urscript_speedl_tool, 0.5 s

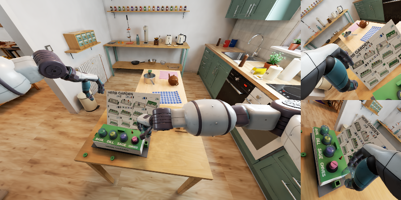R -34 544 339, 0 100 0, -57 0 82, 40, tips 21 26 153, 34 87 155, 9 86 155. L -329 369 485, 0 100 0, -32 0 -95, 52, tips 21 -22 153, 34 -94 155, 10 -94 155. Base. Camera 713, 0 65 76, 100 0 0

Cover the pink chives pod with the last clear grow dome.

speedl(in_tool([0.106, 0.042, 0.000, 0.00, 0.00, 0.00]), a=5) # right
rq_move(201) # right
set_thumb([0.000, 0.000, 0.000]) # right
set_index([0.000, 0.000, 0.000]) # right
set_middle([0.000, 0.000, 0.000]) # right
speedl(in_tool([0.000, 0.000, 0.000, 0.00, 0.00, 0.00]), a=5) # left
rq_move(142) # left
set_thumb([0.000, 0.000, 0.000]) # left
set_index([0.000, 0.000, 0.000]) # left
set_middle([0.000, 0.000, 0.000]) # left
set_base([0.000, 0.000, 0.000])
